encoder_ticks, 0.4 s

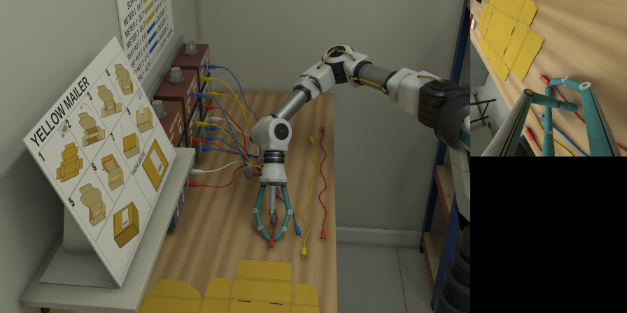R joints 93 77 -106 107 -64 44 -56, 519 -201 14, 22 58 -78, -27 -73 -62, 35, tips 0 53 154, 9 5 200, -8 4 200. Torso joints 260. Base. Camera 891 945 1038, -20 -82 -53, -97 26 -3
3104,2920,836,3268,1318,2545,1408,35,0,53,154,9,5,200,-8,4,200,260,0,0,2048

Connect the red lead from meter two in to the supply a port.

3103,2918,834,3267,1311,2543,1411,50,0,53,155,13,17,202,-13,15,202,259,0,0,2048
